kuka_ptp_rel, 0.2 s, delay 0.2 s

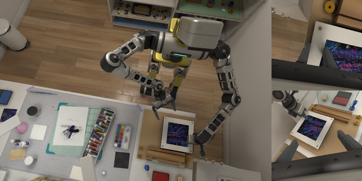R joints 118 31 -125 129 36 -43 -88, 435 -12 206, 59 47 -65, 62 -78 0, 110. L joints 62 32 -67 70 59 -78 -144, 577 214 34, 21 -1 -98, 2 -100 1, 34. Torso joints 379. Base. Camera 618 -184 1145, -30 -4 -95, -18 98 1

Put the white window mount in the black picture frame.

R: GRIP(110.0)
L: PTP_REL {A1 0.02, A2 -0.04, A3 -0.05, A4 0.00, A5 -0.09, A6 -0.01, A7 0.04}
L: GRIP(45.9)
